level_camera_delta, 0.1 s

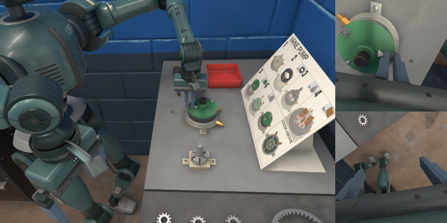R -180 391 235, 0 100 0, -37 0 -93, 110. L 52 558 678, 0 100 -1, -100 0 9, 9. Base. Camera 636, -4 66 75, 100 6 0

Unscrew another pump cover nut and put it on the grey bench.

R500500500 L501500501501500500515 B500500500
